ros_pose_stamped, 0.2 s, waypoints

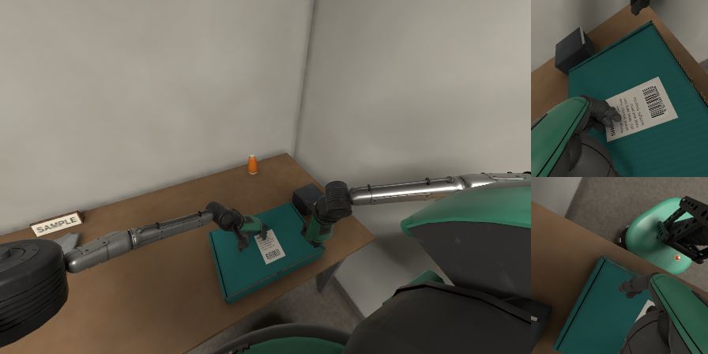R 321 -319 193, 76 -14 -63, -62 12 -77, 96, tips 15 -12 123, 24 106 124, 6 106 126, -10 40 66, -21 39 59. L 388 -134 86, -8 11 -99, -18 98 13, 84, tips 15 2 125, 21 -96 126, 3 -97 125, -12 -96 121, -28 -97 106. Base. Head -26 41. Camera 78 -37 688, 67 -33 -66, -43 -90 0
right_pose: {position: {x: 0.3205, y: -0.3191, z: 0.1927}, orientation: {x: -0.578, y: 0.696, z: -0.327, w: 0.275}}
right_gripper: {position: 0.0960}
right_thumb: {thumb_x: 0.0147, thumb_y: -0.0123, thumb_z: 0.1228}
right_index: {index_x: 0.0241, index_y: 0.1062, index_z: 0.1241}
right_middle: {middle_x: 0.0063, middle_y: 0.1064, middle_z: 0.1255}
right_ring: {ring_x: -0.0098, ring_y: 0.0399, ring_z: 0.0659}
right_little: {little_x: -0.0213, little_y: 0.0388, little_z: 0.0594}
left_pose: {position: {x: 0.3881, y: -0.1343, z: 0.0861}, orientation: {x: 0.091, y: -0.993, z: -0.061, w: 0.035}}
left_gripper: {position: 0.0841}
left_thumb: {thumb_x: 0.0145, thumb_y: 0.0025, thumb_z: 0.1246}
left_index: {index_x: 0.0207, index_y: -0.0962, index_z: 0.1256}
left_middle: {middle_x: 0.0030, middle_y: -0.0971, middle_z: 0.1251}
left_ring: {ring_x: -0.0124, ring_y: -0.0964, ring_z: 0.1215}
left_little: {little_x: -0.0275, little_y: -0.0969, little_z: 0.1061}
base: {forward: 0.0000, left: 0.0000, turn_left: 0.000}
head: {pan: -0.449, tilt: 0.719}

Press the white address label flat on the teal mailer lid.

right_pose: {position: {x: 0.3205, y: -0.3190, z: 0.1927}, orientation: {x: -0.576, y: 0.693, z: -0.332, w: 0.278}}
right_thumb: {thumb_x: 0.0148, thumb_y: -0.0123, thumb_z: 0.1229}
right_index: {index_x: 0.0241, index_y: 0.1064, index_z: 0.1244}
right_middle: {middle_x: 0.0062, middle_y: 0.1066, middle_z: 0.1255}
right_ring: {ring_x: -0.0098, ring_y: 0.0398, ring_z: 0.0660}
right_little: {little_x: -0.0211, little_y: 0.0388, little_z: 0.0592}
left_pose: {position: {x: 0.3704, y: -0.1317, z: 0.0846}, orientation: {x: 0.091, y: -0.993, z: -0.064, w: 0.034}}
left_gripper: {position: 0.0828}
left_thumb: {thumb_x: 0.0147, thumb_y: 0.0028, thumb_z: 0.1245}
left_index: {index_x: 0.0212, index_y: -0.0962, index_z: 0.1255}
left_middle: {middle_x: 0.0037, middle_y: -0.0921, middle_z: 0.1253}
left_ring: {ring_x: -0.0125, ring_y: -0.0960, ring_z: 0.1215}
left_little: {little_x: -0.0275, little_y: -0.0972, little_z: 0.1065}
base: {forward: -0.0002, left: -0.0005, turn_left: 0.000}
